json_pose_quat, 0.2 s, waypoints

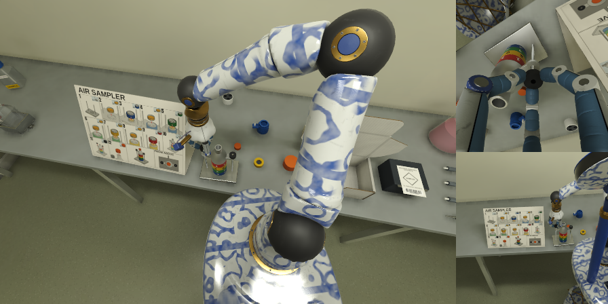R 380 189 179, 0 0 -100, 96 27 0, 19, tips 0 -17 146, 18 10 146, -13 8 146. Base. Head -6 60. Camera 6 144 781, 50 -5 -87, -10 -99 0
{"arm": {"position": [0.380, 0.189, 0.179], "rotation": [0.001, 0.605, 0.796, 0.001], "gripper": 0.019, "thumb": [0.000, -0.017, 0.146], "index": [0.018, 0.010, 0.146], "middle": [-0.013, 0.008, 0.146]}, "base": [0.000, 0.000, 0.000], "head": [-0.104, 1.049]}

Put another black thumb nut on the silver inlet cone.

{"arm": {"position": [0.381, 0.189, 0.169], "rotation": [-0.002, 0.605, 0.796, -0.001], "gripper": 0.004, "thumb": [0.001, -0.005, 0.140], "index": [0.001, -0.001, 0.137], "middle": [0.001, 0.001, 0.139]}}
